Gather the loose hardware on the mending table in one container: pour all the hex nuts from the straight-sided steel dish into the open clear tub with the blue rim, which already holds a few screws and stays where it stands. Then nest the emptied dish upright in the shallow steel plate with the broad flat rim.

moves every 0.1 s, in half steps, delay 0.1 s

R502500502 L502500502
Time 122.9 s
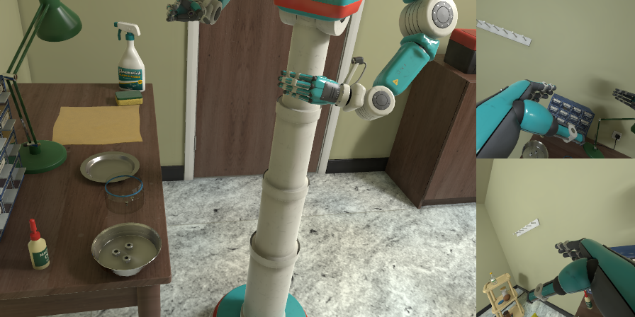C532 R480558485528511405411467470063t510492581i514569582m503570583r492570580l481569568e509538564 L532573446419504559557534575063t510508581i514431582m503430583r492430580l481431568e597546466

R500502492504500503500
R496506477511500508500
R492512466518500514500
R490514459523502517500
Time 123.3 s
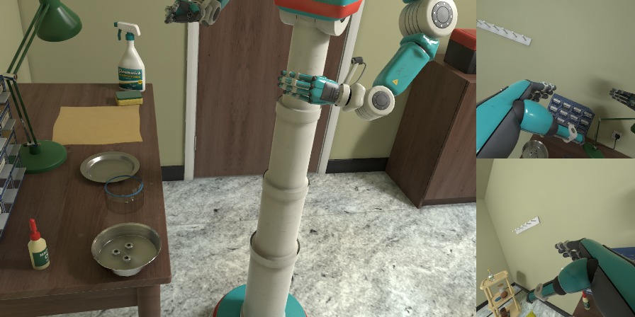C532 R479559482528516405412465468063t510492581i514569582m503570583r492570580l481569568e509539563 L532573446419504559557533575063t510508581i514431582m503430583r492430580l481431568e597546466

R490514457527502518500
R492512458531500520500
R494512460530500522500
R493512462530502522500
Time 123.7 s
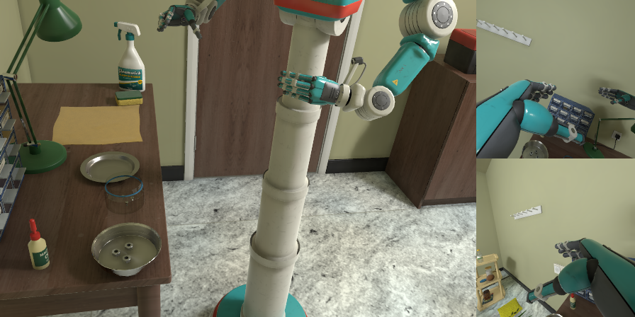C532 R477563473523538411417461461063t510492581i514569582m503570583r492570580l481569568e505542557 L532573446419504559557533575063t510508581i514431582m503430583r492430580l481431568e597546466

R493510464533502521500
R493510464533502521500
R492510466532500523500
R492510466530500522500
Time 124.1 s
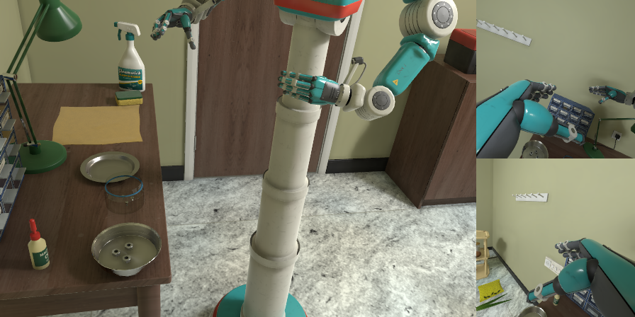C532 R475566465515561422422458453063t510492581i514569582m503570583r492570580l481569568e501544552 L532573446419504559557533575063t510508581i514431582m503430583r492430580l481431568e597546466

R495510464530502522500 L502498502
R495512464533502521500
R495512464533500521500
R493512462530500522500
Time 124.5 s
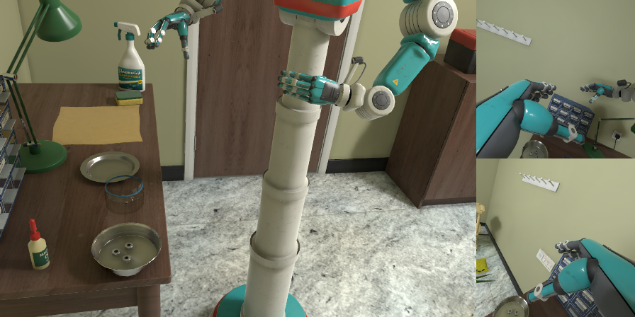C532 R473569458503578438429458444063t510492581i514569582m503570583r492570580l481569568e497546543 L532573446419504559557533575063t510508581i514431582m503430583r492430580l481431568e598546466

R494512460530502522500
R494512460533502521500
R492514458531500520500
R492516458527500520500
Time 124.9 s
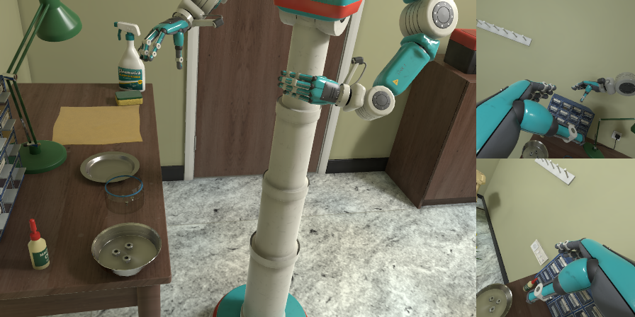C532 R471572449490590458435462435063t510492581i514569582m503570583r492570580l481569568e494547531 L532573446419504559557533575063t510508581i514431582m503430583r492430580l481431568e598546466

R492514460523502517500e494492436
R491514462520502514500
R493510472515500509500
hold
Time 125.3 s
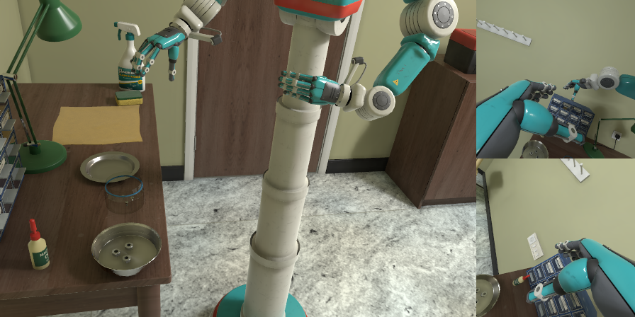C532 R468576441479594473438465429063t510492581i514569582m503570583r492570580l481569568e493546518 L532573446419504559557533575063t510508581i514431582m503430583r492430580l481431568e598545466

R502498500
R501498504
hold
hold
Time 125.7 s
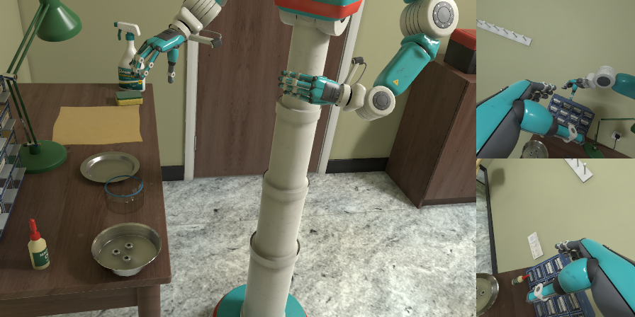C532 R468576440478594474439466429063t510492581i514569582m503570583r492570580l481569568e493546516 L532573446419504559557534575063t510508581i514431582m503430583r492430580l481431568e598545466

R500502502 L500502502
R502510502e507514495 L500510502e499512496
R502518502e511528496 L502518502e501520494
R502526502e509534496 L502526502e501528494
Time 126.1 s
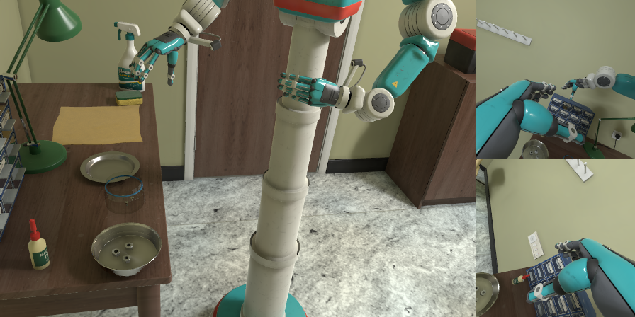C532 R468578440478594474439466429063t510492581i514569582m503570583r492570580l481569568e494547516 L532575446419504559557533575063t510508581i514431582m503430583r492430580l481431568e597546466

R502532502e507538495 L502532502e499534494
R501540504e509544496 L500540502e497540493
R499546504e509546496 L499546504e493544495
R500552502e511546494 L499552504e487546495
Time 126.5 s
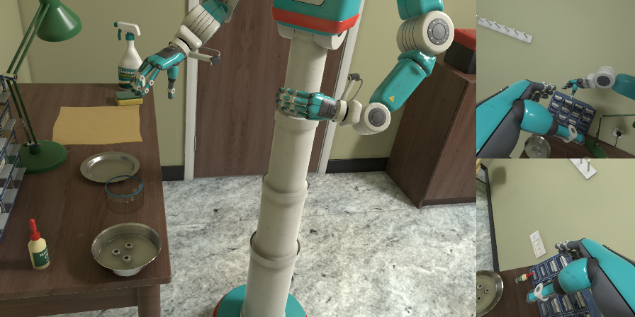C532 R468585440478594474439466429063t510492581i514569582m503570583r492570580l481569568e496555516 L532583446419504559557533575063t510508581i514431582m503430583r492430580l481431568e598553465

R500550502e509544494 L502550502e489544496
R501544504e505544495 L502544502e495542495
R501540504e503544496 L502540502e499542496
R502540502e503544496 L499540504e499542496
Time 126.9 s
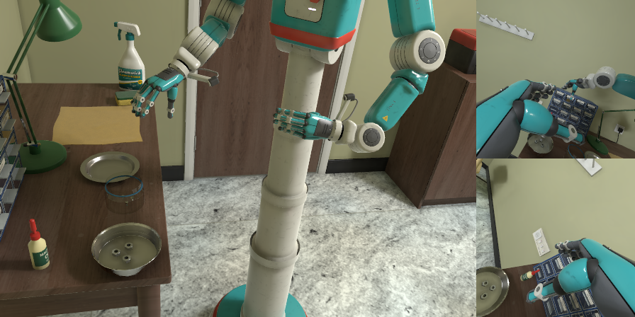C532 R468596440478594474439466429063t510492581i514569582m503570583r492570580l481569568e498564515 L532593446419504559557533575063t510508581i514431582m503430583r492430580l481431568e596562465

R502542502e503544494 L499542504e496542497
R500540502e503544496 L500540502e498542498
R499542504e503544496 L502540502e498542498
R501540504e503544496 L502540502e499542496
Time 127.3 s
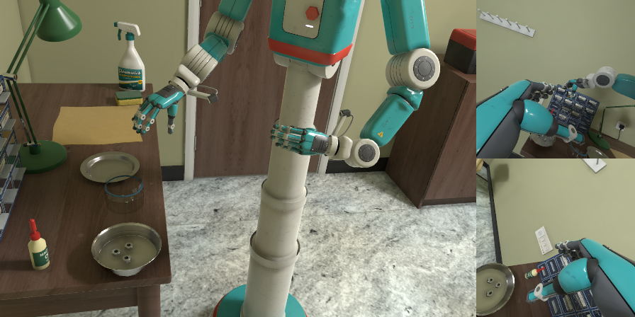C532 R468605440478594474439466429063t510492581i514569582m503570583r492570580l481569568e499574515 L532602446419504559557534575063t510508581i514431582m503430583r492430580l481431568e597571464

R502542502e503544496 L502542502e497542495
R502540502e503544494 L499542504e499542496
R500540502e503544496 L499540504e500542498
R500542502e503544496 L500542502e498544498
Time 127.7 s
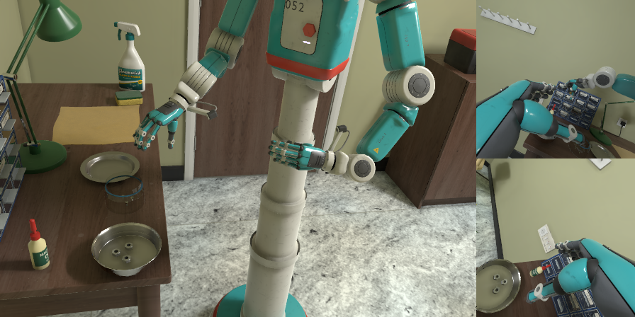C532 R469614440478594474439466429063t510492581i514569582m503570583r492570580l481569568e500583515 L532611446419504559557534575063t510508581i514431582m503430583r492430580l481431568e597580464

R500542502e503544496 L502542502e498544498
R501544504e503544496 L502544502e496544497
R501542504e503544496 L502542502e499542496
R502540502e503544496 L500540502e499542496
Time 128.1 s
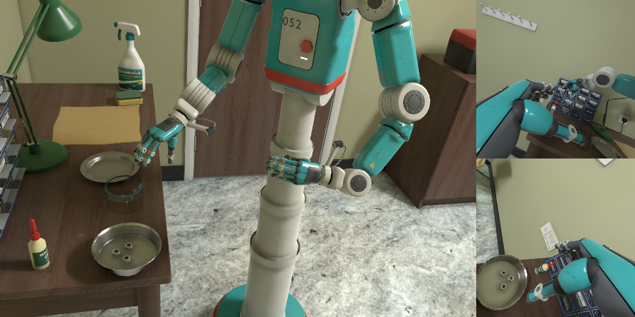C532 R468623440478594474439466429063t510492581i514569582m503570583r492570580l481569568e500593515 L532620446419504559557533575063t510508581i514431582m503430583r492430580l481431568e597589464

R500542502e503544494 L500542502e498542498
R500542502e501544496 L499540504e498542498
R500542502e501544496 L499542504e498542498
R502542502e503544496 L502542502e498544498
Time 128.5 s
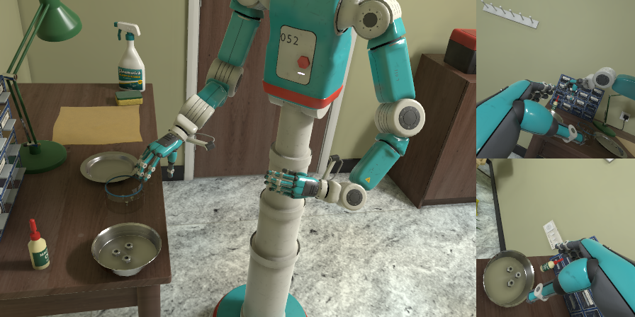C532 R468632440478594474439466429063t510492581i514569582m503570583r492570580l481569568e501602514 L532629446419504559557534575063t510508581i514431582m503430583r492430580l481431568e597598463

R501542504e503544496 L502542502e498544498
R499542504e503544496 L502542502e499542496
R500540502e503544496 L499540504e499542496
R502540502e503544494 L500540502e499542496
